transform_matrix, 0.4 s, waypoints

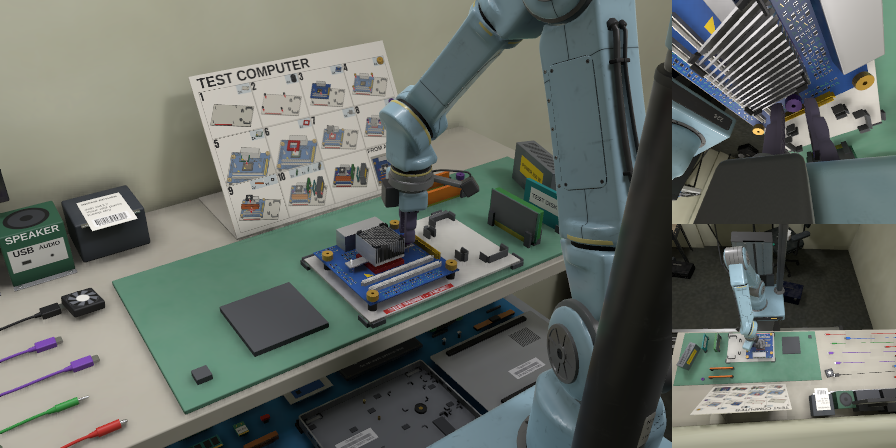R 452 -25 74, 0 0 -100, 92 -40 0, 21. Base. Camera -257 564 625, 73 -46 -50, -55 -84 -2
matrix: 0.396 0.918 0.001 0.452 0.918 -0.396 -0.002 -0.025 -0.001 0.001 -1.000 0.074; gripper: 0.021
base: 0.000 0.000 0.000

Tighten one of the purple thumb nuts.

matrix: -0.466 0.885 0.002 0.452 0.885 0.466 -0.002 -0.034 -0.003 0.001 -1.000 0.069
